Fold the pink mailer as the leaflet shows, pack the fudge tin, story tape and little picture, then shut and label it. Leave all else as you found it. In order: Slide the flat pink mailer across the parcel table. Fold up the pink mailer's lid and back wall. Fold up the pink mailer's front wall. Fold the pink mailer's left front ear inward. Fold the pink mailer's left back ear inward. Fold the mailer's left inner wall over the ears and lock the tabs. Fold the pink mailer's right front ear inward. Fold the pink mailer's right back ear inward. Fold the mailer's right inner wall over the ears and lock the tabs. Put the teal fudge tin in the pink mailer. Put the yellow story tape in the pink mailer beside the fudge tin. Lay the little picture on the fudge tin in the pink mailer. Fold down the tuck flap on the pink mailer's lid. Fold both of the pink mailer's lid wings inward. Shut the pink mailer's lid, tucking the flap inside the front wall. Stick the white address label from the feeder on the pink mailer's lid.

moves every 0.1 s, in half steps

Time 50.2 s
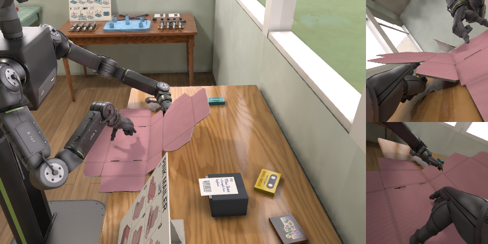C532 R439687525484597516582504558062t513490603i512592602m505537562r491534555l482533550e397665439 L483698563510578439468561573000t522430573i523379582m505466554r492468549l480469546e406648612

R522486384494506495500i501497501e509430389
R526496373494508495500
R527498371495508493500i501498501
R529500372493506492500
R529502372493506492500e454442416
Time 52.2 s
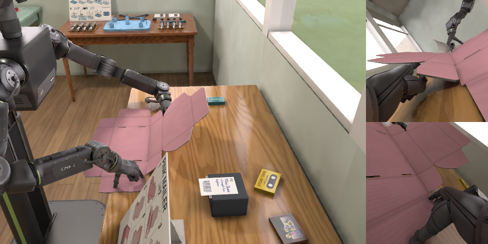C532 R454693463497600506588500548062t512488603i513589604m505537562r491534555l482533550e381633399 L483697563512579440471561574000t522430573i522379582m505466554r492468549l480469546e406648612

L500466500510516465500
L497462501512518461500
L495460502516522463500
L489456499519526465500
Rt501503501 L485456499524528469500
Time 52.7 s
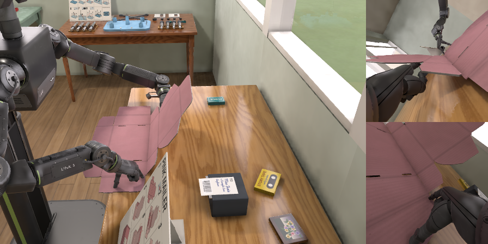C532 R454693463497600506588500548062t513488603i513590604m505537562r491534555l482533550e381633399 L482689563524580445499557582000t522430573i522380582m505466554r492468549l480469546e405645616

L479456497526528473500
Ri500499500 L475458497531526482500
L467462495536524491500e502450537
Rt501504501 L463468493541522498500
Ri499498501 L461472493544518501500
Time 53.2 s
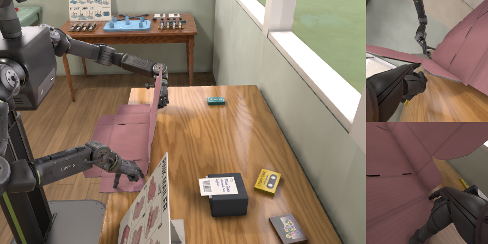C532 R454693463497600506588500548063t512488603i513590603m505537562r491534555l482533550e381632399 L476681563524589462519534592000t522430573i521380582m505466554r492468549l480469546e404637623

L464476492545514504500
L466480492545510504500
Rt501505502 L469482490547508505500
Rt503505502i499498501 L473486483547504505500
Rt503506502 L475488464540502504500
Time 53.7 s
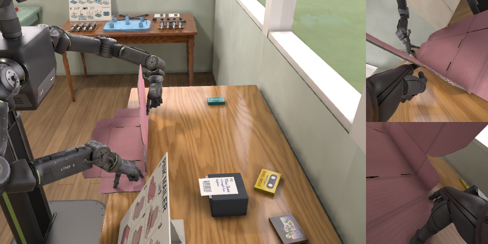C532 R454693463497600506588500548062t511488603i513589604m505537562r491534555l482533550e381632399 L470678562520598492524503597000t522430573i520381583m505466554r492468549l480469546e407628627

L479492441535500501500
L483496425527500500500
Rt504506502 L487498416525500499500e548490456
L487500412522498500500e551490449
Rt504506501 L488500410522498500500
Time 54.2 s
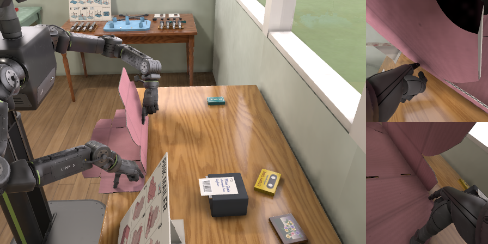C532 R453693463497600506588500548062t511488603i513590604m505537562r491534555l482533550e381632399 L466677548520597511523485596000t522430573i520379581m505466554r492468549l480469546e415625620

Ri498497501 L486500409522496500500
Rt504505501 L483500410523492498500
Rt505505501 L482502409523490498500
L482504413523490498500
Ri498496501 L479510437522490500500e537490438
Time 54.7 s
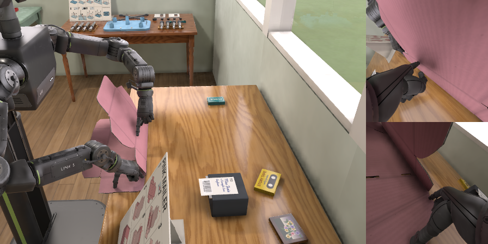C532 R453693463496600505588501548062t512489602i513590604m505537562r491534555l482533550e381632399 L463677531519595526518470594000t522430573i524377578m505466554r492468549l480469546e425624606

L478518463521490499500e525488457
Rt505504501 L481522484516492499500e517484475
L483522494512494499500e510490485
Rt505505501i498495501 L489524499e505498489
L494526499e502506492
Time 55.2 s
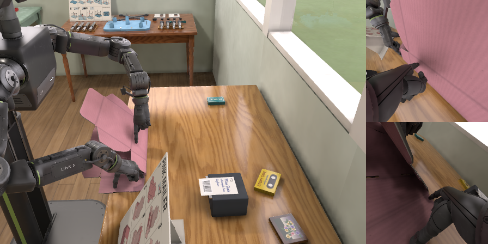C532 R453693463496600506587500548062t512488602i513590603m505537562r491534555l482533550e381632399 L460681528518592535512462592000t522430573i519378579m505466554r492468549l480469546e428622601

Ri498495501 L498530499504502502500e502508492
L498532499
Rt506505501i498494501 L498532499
Ri498493502 L496534500
Ri498492502 L496536500
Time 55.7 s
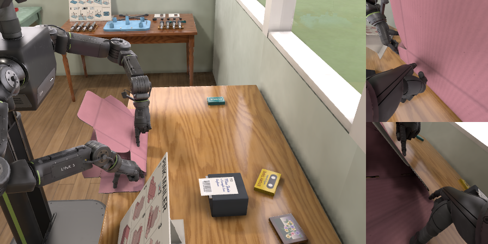C532 R453693463496600506587500548063t512488602i513590603m505537562r491534555l482533550e381633399 L460685528517593533512464593000t522430573i511375574m505466554r492468549l480469546e428624601

Rt506505501i498490503 L496536500
Ri498488503 L496530500
Ri498487503
Ri498486503
hold
